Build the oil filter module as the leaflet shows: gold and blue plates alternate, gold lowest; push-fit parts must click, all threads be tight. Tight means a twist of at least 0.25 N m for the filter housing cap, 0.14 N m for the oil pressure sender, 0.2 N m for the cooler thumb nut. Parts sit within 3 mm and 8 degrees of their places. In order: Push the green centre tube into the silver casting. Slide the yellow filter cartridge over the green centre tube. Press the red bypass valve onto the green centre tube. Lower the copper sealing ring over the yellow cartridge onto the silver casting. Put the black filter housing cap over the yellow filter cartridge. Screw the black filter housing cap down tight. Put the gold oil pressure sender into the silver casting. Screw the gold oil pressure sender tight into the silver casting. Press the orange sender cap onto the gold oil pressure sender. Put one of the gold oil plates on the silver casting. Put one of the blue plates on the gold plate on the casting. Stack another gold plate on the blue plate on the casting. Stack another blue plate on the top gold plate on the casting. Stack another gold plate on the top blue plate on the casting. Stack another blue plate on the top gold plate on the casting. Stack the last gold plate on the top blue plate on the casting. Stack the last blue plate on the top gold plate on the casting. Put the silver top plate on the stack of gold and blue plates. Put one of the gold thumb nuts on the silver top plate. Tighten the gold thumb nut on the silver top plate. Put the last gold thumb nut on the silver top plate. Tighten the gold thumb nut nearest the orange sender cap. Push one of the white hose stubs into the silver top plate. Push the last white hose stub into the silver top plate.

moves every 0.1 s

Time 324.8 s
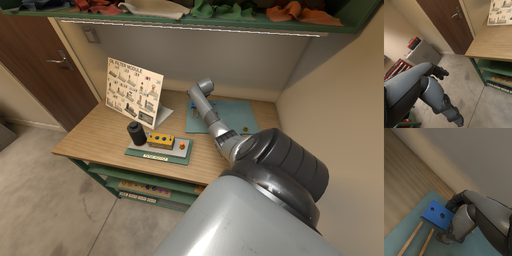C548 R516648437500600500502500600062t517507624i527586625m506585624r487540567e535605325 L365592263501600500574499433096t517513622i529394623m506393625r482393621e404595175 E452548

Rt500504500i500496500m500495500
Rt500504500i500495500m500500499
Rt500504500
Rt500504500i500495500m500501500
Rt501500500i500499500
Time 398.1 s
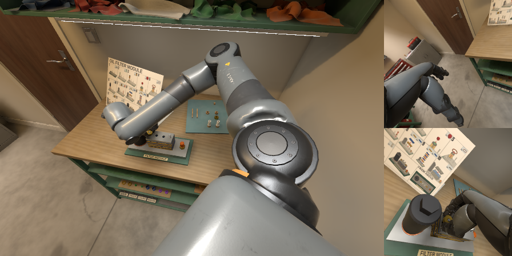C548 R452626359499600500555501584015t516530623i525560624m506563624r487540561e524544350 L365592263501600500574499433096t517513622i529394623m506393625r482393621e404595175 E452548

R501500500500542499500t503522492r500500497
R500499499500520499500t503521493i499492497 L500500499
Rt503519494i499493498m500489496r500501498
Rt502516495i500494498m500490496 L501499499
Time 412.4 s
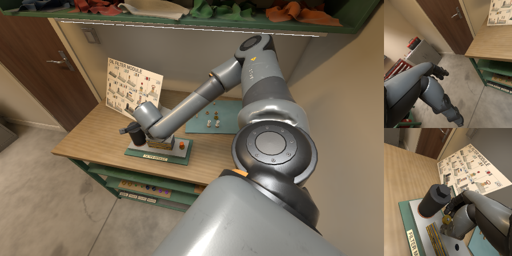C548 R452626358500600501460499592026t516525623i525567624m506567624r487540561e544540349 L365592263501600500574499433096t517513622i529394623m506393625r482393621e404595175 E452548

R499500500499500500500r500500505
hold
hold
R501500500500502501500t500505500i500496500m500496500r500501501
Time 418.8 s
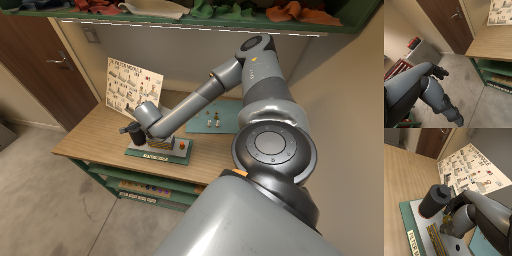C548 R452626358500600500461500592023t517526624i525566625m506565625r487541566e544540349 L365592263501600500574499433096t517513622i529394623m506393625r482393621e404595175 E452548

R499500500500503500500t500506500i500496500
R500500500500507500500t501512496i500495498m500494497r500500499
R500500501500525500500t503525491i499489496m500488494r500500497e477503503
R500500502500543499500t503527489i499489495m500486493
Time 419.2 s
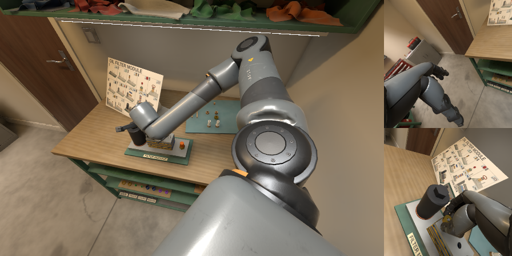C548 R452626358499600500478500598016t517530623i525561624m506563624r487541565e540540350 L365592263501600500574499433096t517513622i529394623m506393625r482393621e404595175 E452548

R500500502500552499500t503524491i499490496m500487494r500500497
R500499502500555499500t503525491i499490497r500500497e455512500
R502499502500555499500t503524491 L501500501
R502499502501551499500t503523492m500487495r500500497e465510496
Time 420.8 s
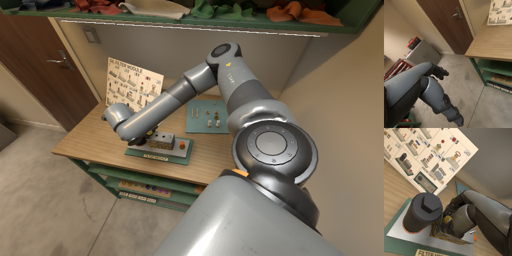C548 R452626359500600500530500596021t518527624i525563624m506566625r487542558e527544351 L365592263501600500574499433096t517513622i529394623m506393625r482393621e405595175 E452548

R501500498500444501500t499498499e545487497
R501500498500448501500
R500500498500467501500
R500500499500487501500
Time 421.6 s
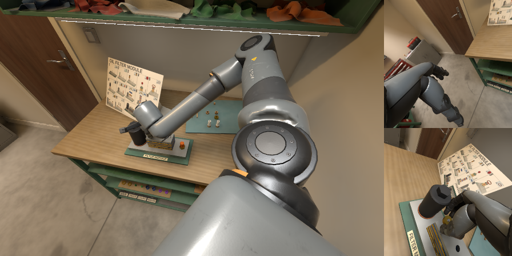C548 R452626358500600500460500592026t517525624i525567625m506568625r487540563e545540349 L365592263501600500574499433096t517513622i529394623m506393625r482393621e404595175 E452548

R500500500500501500500t500506500i500495500m500494500r500500504
R500500500500502500500
R500500500500503500500t500505500m500495500
R500500500500504500500t501508498i500497499m500497498
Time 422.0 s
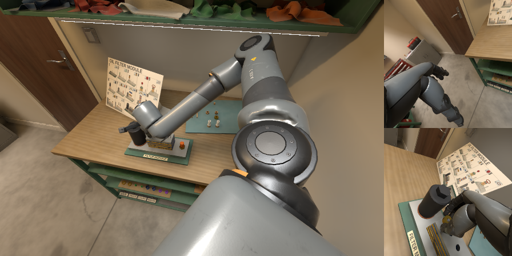C548 R452626358500600500462500593019t516528624i525563625m506565626r487540567e544540349 L365592263501600500574499433096t517513622i529394623m506393625r482393621e404595175 E452548

R500501500500515500500t502515495i500495497m500494496r500500497
R499501501500535500500t502514496i500495498m500494497e470504505
R499500502500549499500t502516495i499493498m500492497r500500497
R499500503500554499500t503523491i499489496m500489495r500500497
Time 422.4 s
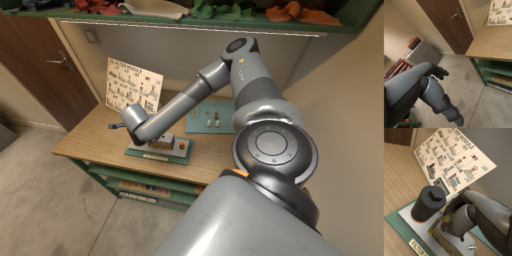C548 R452626359499600499507501600017t516530623i525562624m506564624r487540564e533542351 L365592263501600500574499433096t517513622i529394623m506393625r482393621e404595175 E452548

R500500502501555499500t503526490i499489496m500488495r500500497e458513499
R501499502501555499500i499488496m500487494r500500497
R501499501500543499500t504526490r500500497
R501499501500521499500m500487495 L501499501
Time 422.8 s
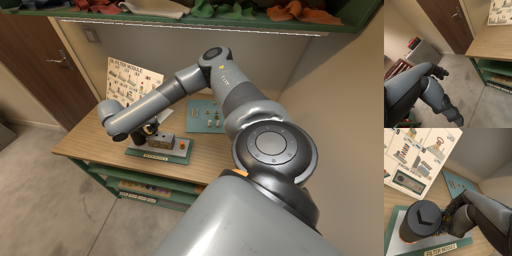C548 R452626359500600500573500569015t516531623i525561624m506564624r487540560e519547350 L365592263501600500574499433096t517513622i529394623m506393625r482393621e404595175 E452548

Rt504524491i499489496r500501498
Rt504521493i499491497m500489496r500501498
Rt503515496i500494498m500492497
Rt501508498i500497499m500496498
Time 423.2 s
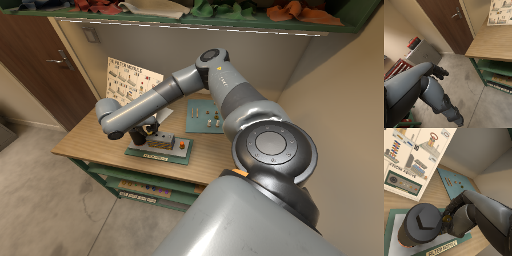C548 R452626359500600500576500565016t516530623i525561624m506564624r487541557e517548350 L365592263501600500574499433096t517513622i529394623m506393625r482393621e404595176 E452548

R501499501500499500500t499500500i500499500m500499500r500499501
R500499500500485500500t499500500i500501500m500501500e507493501 L500500499
R499500499500464500500t500500499i500502500m500502500
R499500499500450501500t500499500i500502500m500502500
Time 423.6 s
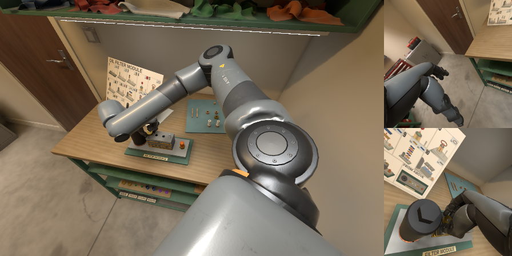C548 R452625359500600500557500582020t516528623i525562624m506566625r487540558e521545350 L365592263501600500574499433096t517513622i529394623m506393625r482393621e404595176 E452548

R500500498500445501500t500498500i500503500m500502500e541487502
R501500498500444500500
R501500498500444500500
R501500498500457501500t499500499
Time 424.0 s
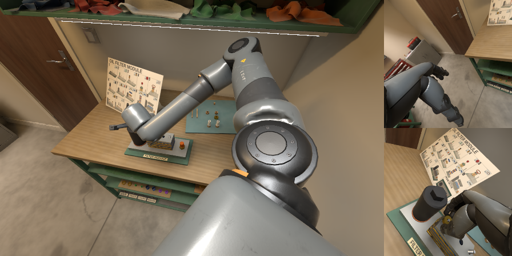C548 R452626359501600500478500598024t516526623i525565624m506568625r487540558e539541350 L365592263501600500574499433096t517513622i529394623m506393625r482393621e404595175 E452548

R501500499499479501500r500500502
Rt500499500
Rt501500500
R499500499500500500500
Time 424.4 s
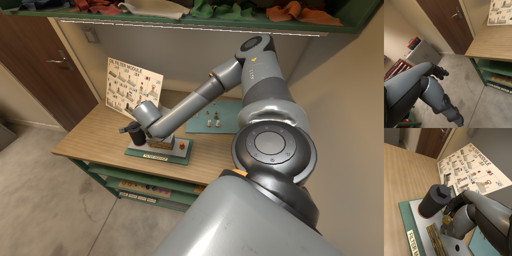C548 R452626358500600500460500592025t516525623i525565624m506568625r487540560e545540349 L365592263501600500574499433096t517513622i529394623m506393625r482393621e404595175 E452548

Rt501504501i500497501m500495500r500500507e498497500
R500500500500502500500
R499500500500503501500t500504500i500497500m500495500
R500501500500504500500t501505499i500497499m500498499r500500501
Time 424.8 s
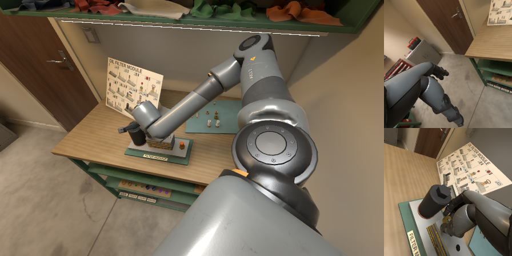C548 R452626358500600500462500593019t516528624i525563625m506564625r487540567e543540349 L365592263501600500574499433096t517513622i529394623m506393625r482393621e404595175 E452548

R500501500500515500500t502516496i499493498m500493497r500500498
R500501501500535500500t502519494i499491497m500491496r500500497
R500500502500549500500t502520493m500490495r500500497e459508504
R500500502500554499500t502519494i499491497m500489496r500500497
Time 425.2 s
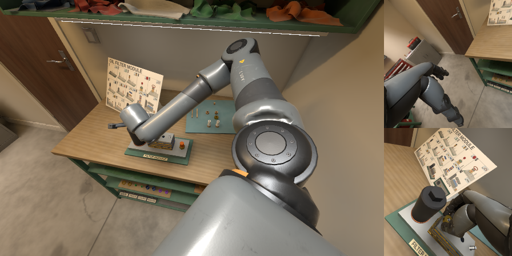C548 R452626359499600499506501600015t516530623i525561624m506564624r487540564e533542351 L365592263501600500574499433096t517513622i529394623m506393625r482393621e404595175 E452548

R500500502500555499500t502517495i499492498r500500497
R502500502500555499500t503518494r500500497e463513497 L501500501
R502500500500543499500t503515495i500494498m500490496r500500497
R501500499500521499500t503511497i500496499m500494498
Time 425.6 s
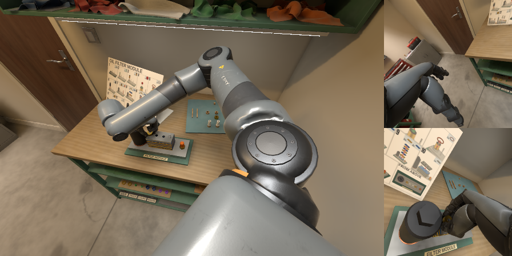C548 R452626359499600500573500569015t516530623i525560624m506564625r487540560e519547350 L366592263501600500574499433096t517513622i529394623m506393625r482393621e404595175 E452548

Rt502509498i500497499r500501497
Rt502511498i500496499m500493498 L501499499
R500500499t502512497 L500499498
Rm500493497r500501499
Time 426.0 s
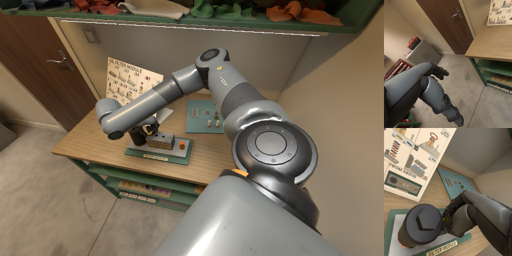C548 R452626359500600500576500565016t517530624i525561625m506564625r487541557e517548349 L365592263501600500574499433096t517513622i529394623m506393625r482393621e404595175 E452548

R500500499t501510497
Rt501505499i500498499m500497499
R500500499500498500500t500499500i500499500m500499500r500499501
R500500499500485500500t500499500i500501500m500501500
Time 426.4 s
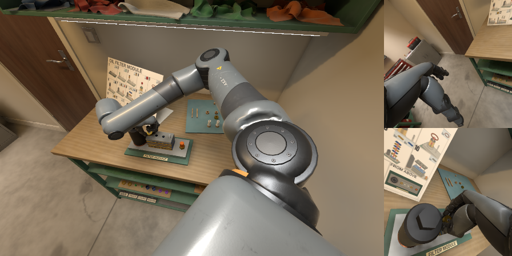C548 R452626359500600500573500568018t517529624i525562625m506564625r487541557e517547349 L365592263501600500574499433096t517513622i529394623m506393625r482393621e404595175 E452548

R500500499500464500500t500498500i500502500m500502500e521490503
R499500499500450500500t500498500i500502500m500502500
R500500498500445501500t500498500i500502500m500503500
R500500498500444501500t500497500i500503500m500504500e544488499
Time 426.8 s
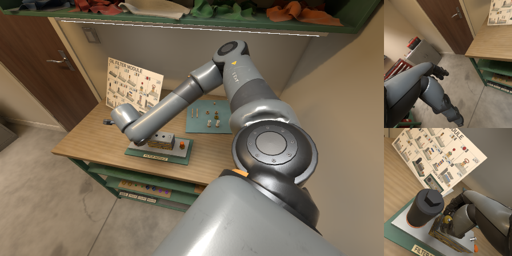C548 R452626359500600500510500600023t517527624i525564625m506567625r487541558e530544351 L365592263501600500574499433096t517513622i529394623m506393625r482393621e404595175 E452548

R500500499500444501500
R500500499500456501500t499497500m500501500
R501500499500478501500
hold
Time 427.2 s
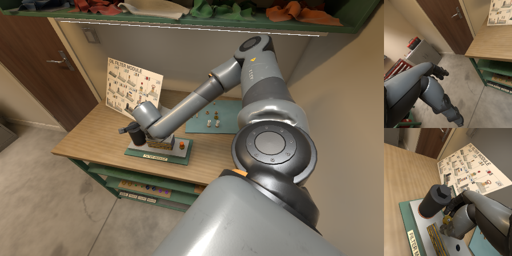C548 R452626358500600500460500592028t517524624i525566625m506569625r487541558e543540349 L365592263501600500574499433096t517513622i529394623m506393625r482393621e404595175 E452548

Rt500501500
R500500500500500500500t500501500
R500500500
hold
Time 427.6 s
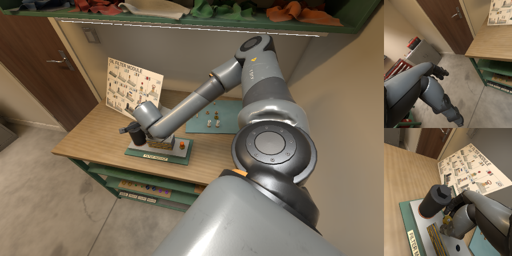C548 R452626358500600500460500592027t516524624i525566625m506569625r487541558e544540349 L365592263501600500574499433096t517513622i529394623m506393625r482393621e404595175 E452548

R500500500500501500500t500506500i500495500m500494500r500499509
R500500500500502500500
R500500500500503500500t500506500m500494500
R500501501500503500500t501507498i500497499m500496498
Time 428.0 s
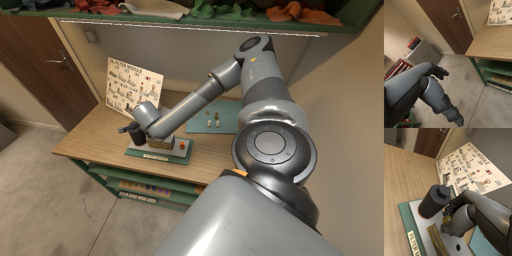C548 R452626358500600500463500593019t516528624i525562625m506565626r487540566e544540349 L365592263501600500574499433096t517513622i529394623m506393625r482393621e404595175 E452548

R500501501500515500500t503520493i499491496m500490495r500501498e485501502
R500501501500535500500t502514496i500494498m500493497r500500497
R499500502500550499500t502517495i499493498m500492497r500500497
R500500502500555499500r500500497e456511502
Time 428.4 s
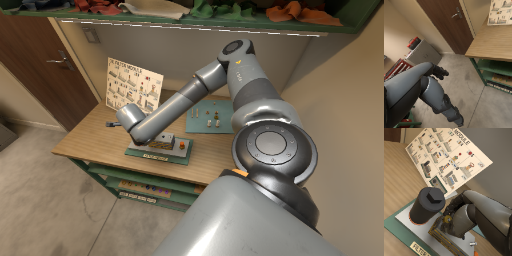C548 R452626359499600499517501599016t516529623i525560624m506564625r487540563e533543351 L365592263501600500574499433096t517513622i529394623m506393625r482393621e404595175 E452548

R501500502501555499500t503520493i499492497m500490496r500500497
R502500502501554499500t504518494i499493497m500491496r500500497e463512497 L501500501
R502500501500543499500t504519494r500500497
R502499500500521499500t504520494m500490496
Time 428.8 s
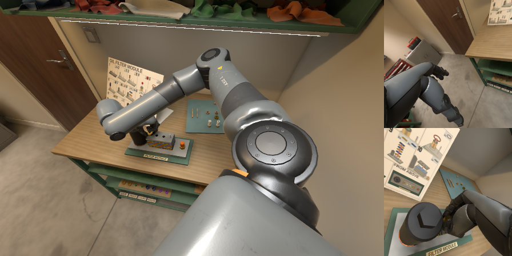C548 R452626359500600500575500566011t517533622i525558623m506563624r487540559e518547350 L365592263501600500574499433096t517513622i529394623m506393625r482393621e405595175 E452548

R502499499500505500500t503518494i500494498m500490496r500501497
R502499499t502516495i500495499m500490496
Rt502518494
Rt501510497i500497499m500494498
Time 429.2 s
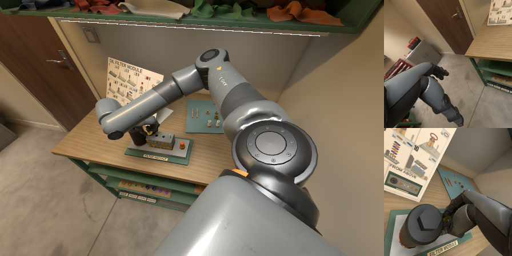C548 R452626359500600500576500565013t517532623i525558623m506564624r487541557e517548349 L365592263501600500574499433096t517513622i529394623m506393625r482393621e404595175 E452548

R502500499500498500500t500501500i500500499m500499500r500499501
R502500499500487500500t500500499m500500499
R502500498500469500500t500500499i500501500m500501500
R500500498500457500500t500500499i500502500m500502499e525488503 L501499499
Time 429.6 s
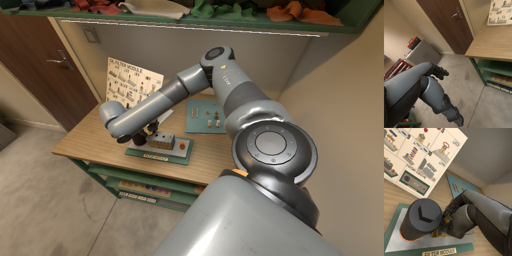C548 R452626359500600500554500584018t518529623i525560623m506566624r487540558e521547350 L365592263501600500574499433096t517513622i529394623m506393625r482393621e405595175 E452548

R500500498500453500500t499499500i500502500m500502500
R501500498500452500500
R501500498500452500500t499500500
R501500498500463500500
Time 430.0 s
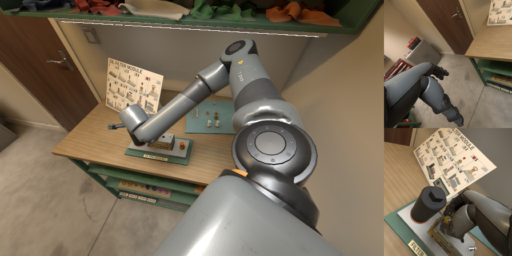C548 R452627359500600500490500599021t518527623i525562623m506568624r487540558e535543351 L365592263501600500574499433096t517513622i529394623m506393625r482393621e404595175 E452548

R501500499500481500500
Rt498502500
hold
Rt499502499
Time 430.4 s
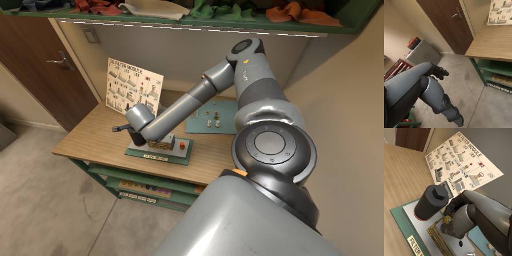C548 R452627359500600500480500598021t516527623i525562623m506568624r487540558e539542350 L365593263501600500574499433096t517513622i529394623m506393625r482393621e405595175 E452548

Rt500499500i500499501m500495500r500500509
R501500500500502501500
R500499500500503501500m500495500e498498500
R500500500499503500500t501507499m500498499r500500501e497498500
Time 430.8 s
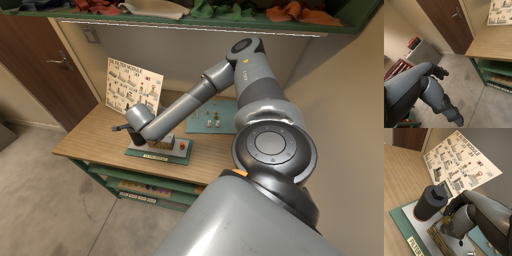C548 R452626359500600500483500599020t516526623i525562624m506564625r487540567e539541350 L365592263501600500574499433096t517513622i529394623m506393625r482393621e404595175 E452548

R500500499499503500500t503523493i499492497m500491495r500500498e497498500
R500500499500503500500t505536485i499484494m500484492r500500497
R500499500501503500500t505537483i499482492m500482491r500500497
R500499501500503500500t505537483i498481492m500480491r500500497
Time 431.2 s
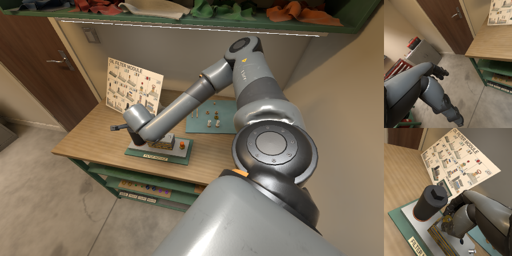C548 R452626358500600500488500599015t516531622i525560624m506564624r487540563e537541350 L365592263501600500574499433096t517513622i529394623m506393625r482393621e404595175 E452548

R500499501500512500500r500500497
R500499502500528500500t506536483i499483493r500500497
R500499502500539499500t506534485i499485494m500482491r500500497
R503500502500542499500t504529488i499489496m500482492e469506500 L501500500
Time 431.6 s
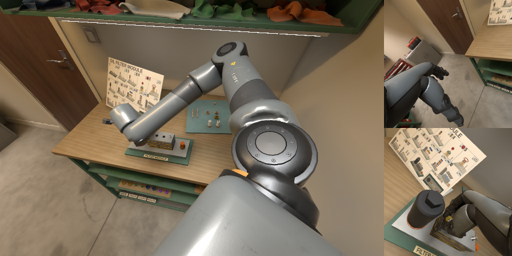C548 R452626359500600500531500595011t517532622i524555622m506564624r487540560e530544351 L365592263501600500574499433096t517513622i529394623m506393625r482393621e405595175 E452548

R504499501500542500500t503524491i500494498m500486494r500501497 L502499501
R504499500500542500500t502517494i500498499m500489495
R504500499500533499500
R504499498500516499500t502518494i500496498m500486494r500501499
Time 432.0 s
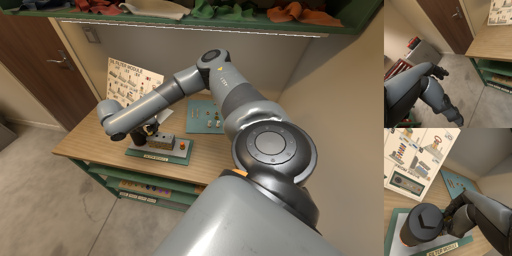C548 R452627359500600500574500567012t517532622i524557623m506565624r487541557e519548349 L366593263501600500574499433096t517513622i529394623m506393625r482393621e405595175 E452548

R503499498t502519493
Rt502522492i500494498m500485494r500501499
Rt502523491m500484493 L502499498
Rt501512497i500497499m500492497
R502499497500498500500t500499500i500501500m500499500 L501499498
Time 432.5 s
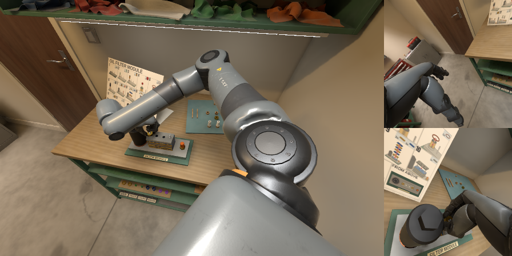C548 R452627359500600500575500566012t517532623i524556623m506565624r486542556e518548349 L366593263501600500574499433096t517513622i529394623m506393625r482393621e405595175 E452548

R502499497500496500500m500501500r500500501
R503499497499496500500t500499500i500502500m500501500
R502500497499489500500t500499500i500502500m500502500
R502500497500475500500t500498500i500503500m500503500e515493502
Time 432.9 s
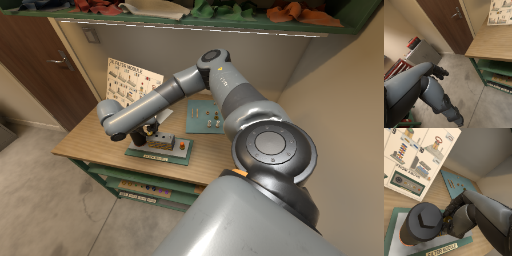C548 R452627359500600500569500572017t517529623i525559623m506567625r486543557e519548349 L365593263501600500574499433096t517513622i529394623m506393625r482393621e405595175 E452548

R502500497500465500500t500498500
R502500498500462500500i500502500
R501500499500462500500t499499500e527490501
R500500499500462501500t499499499m500499499
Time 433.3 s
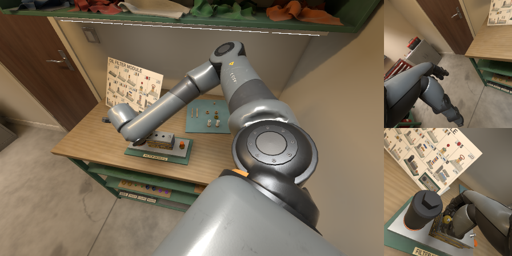C548 R452626359500600500530499595022t517527623i525562623m506569625r486543557e529543351 L365591263501600500574499433096t517513622i529394623m506393625r482393621e404595176 E452548

R499500498499469501500t499500499m500498500
R500500498500484500500i500499500m500499500
R500500499500495500500
Rt500500501i500503501m500499500r500498509
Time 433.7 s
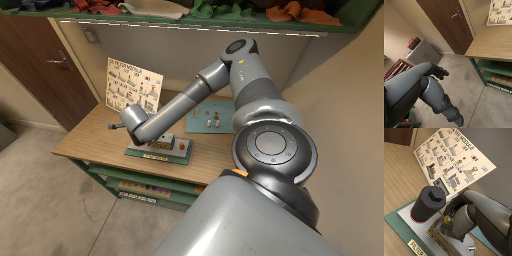C548 R452626359500600500496500600022t516526622i525562623m506568625r486543557e535542350 L365592263501600500574499433096t517513622i529394623m506393625r482393621e404595175 E452548

Rt501503500i500502500m500498499r500498507
Rt501502500i500503500r500499503
Rt500501501i500499501m500498500r500500503
R500499500500501500500t500498501m500497501
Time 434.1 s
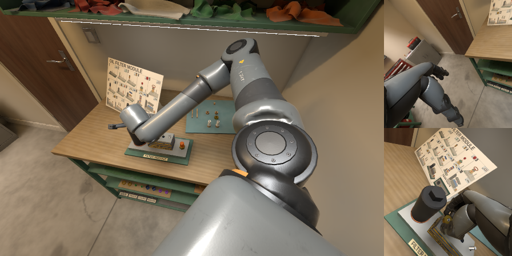C548 R452626359500600500495500600022t517527623i525565624m506566624r487540564e535542350 L365592263501600500574499433096t517513622i529394623m506393625r482393621e404595175 E452548

R500499500500503500500i500497501m500496501r500500503
R499500500500503500500i500496500m500495500
R500500500500503500500t501514497i499493498m500494497r500500499
R500500499500503500500t503528491i499488495m500489494r500500497
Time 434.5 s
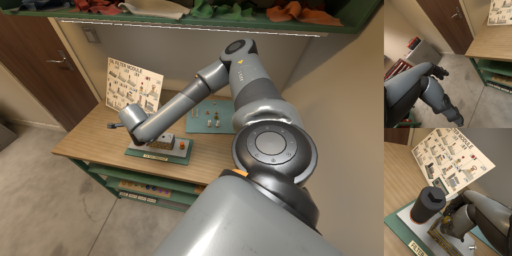C548 R452626359500600500500500600018t517528623i525561625m506563625r487540566e535542350 L365592263501600500574499433096t517513622i529394623m506393625r482393621e404595175 E452548

R500500499500503500500t505539483i499482492m500483491
R500499499500504500500t503530488i499486494m500485493r500500497
R501499500500506500500t502522492i499490496m500488495r500500497
R501499501500519500500t502520493m500489495e483500500
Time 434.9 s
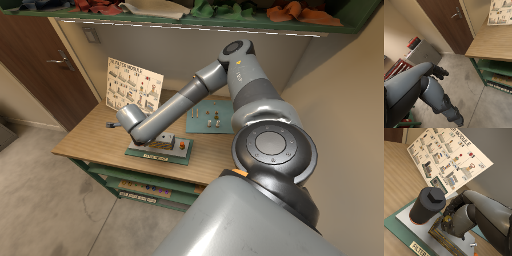C548 R452626359500600500506500600014t517531623i525560624m506563624r487541562e533543350 L365592263501600500574499433096t517513622i529394623m506393625r482393621e404595175 E452548

R502499501500534500500t502519493i499492497r500500497
R502499501500542500500t503518494i499493498m500490496
R502499501500540499500t505520493i499492497m500488495r500501497
R502499500500525499500t506522492m500487494 L502499500
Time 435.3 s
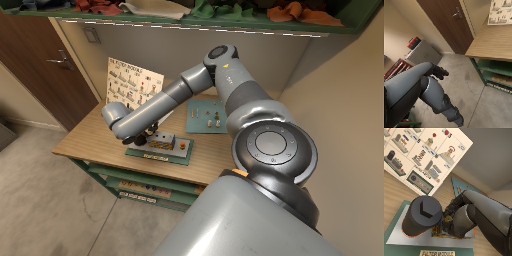C548 R452626359500600500557500582015t514530623i525559624m506564625r487541559e522546350 L365592263501600500574499433096t517513622i529394623m506393625r482393621e405595175 E452548

Rt506524491i499491497m500485494r500501498
Rr500501499
Rt506525491r500501499
Rt505519494i499493497m500489495
R502499498500499500500t502507498i500498499m500496498
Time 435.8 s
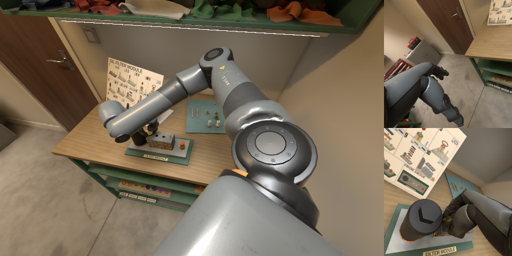C548 R452626359500600500563500577015t515530623i525558624m506564625r486542557e520547350 L366592263501600500574499433096t517513622i529394623m506393625r482393621e405595175 E452548

R502499498500497500500t500499500i500501500m500501500r500499501
R502499499500496500500t500499500i500501500m500501500
R501499498500493500500t500499500i500501500m500502500 L501499498
R500500498500479500500t500499500i500502500m500502500e514492502
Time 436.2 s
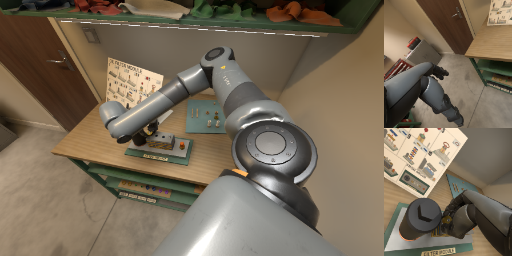C548 R452626359500600500559500581019t515528623i525561624m506566625r487542558e521547350 L365592263501600500574499433096t517513622i529394623m506393625r482393621e404595175 E452548

R500500499500463501500t500498500i500502500m500503500
R500500499500455501500t500497500m500501500
R501500498500456500500e535488500
R501499498500471500500
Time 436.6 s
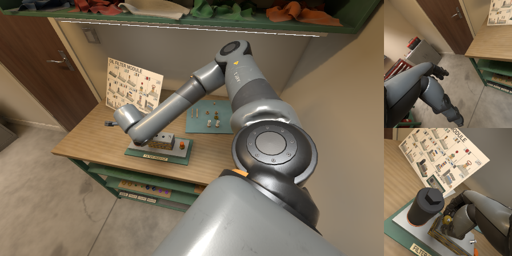C548 R452626359500600500506500600024t515525623i525563624m506568625r487542558e533543351 L365592263501600500574499433096t517513622i529394623m506393625r482393621e404595175 E452548

Rt499500500
Rt500501500
hold
R500500500i500501500
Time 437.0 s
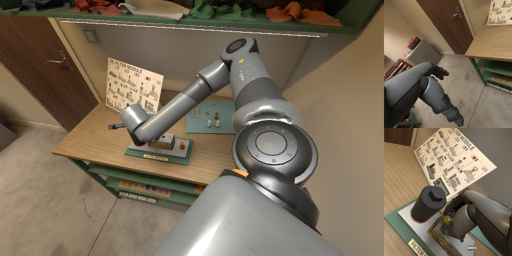C548 R452626358500600500496500600024t515526623i525563624m506568625r487542558e536542350 L366592263501600500574499433096t517513622i529394623m506393625r482393621e405595175 E452548

Rt501500500i500503500r500499504
Rt502505500i500497500m500495500r500499509
R500500500500502500500i500497500
R499500500500503500500i500496500m500495500 L499500500
